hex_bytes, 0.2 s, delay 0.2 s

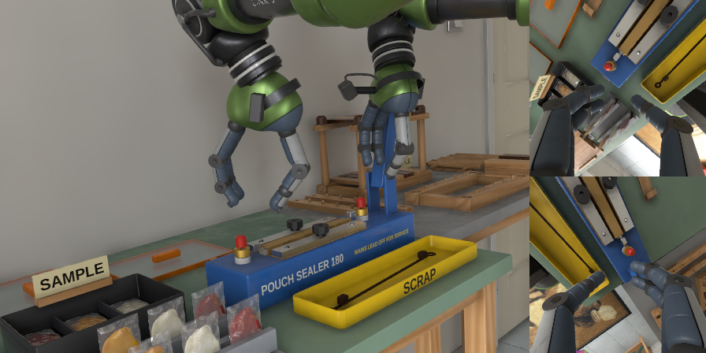R 172 137 846, -15 96 23, -28 -27 92, 36, tips 0 -27 145, 12 26 147, -12 26 146. L -23 137 674, -18 97 15, 95 21 -23, 36, tips 0 27 145, 12 -26 147, -12 -26 147. Base. Camera 292, -1 17 99, 100 9 0

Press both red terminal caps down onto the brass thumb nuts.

7F77DF7D67F48167FAB7B8008008008008008008008008007E48187D5816813817B6E800800800800800800800800800800800800
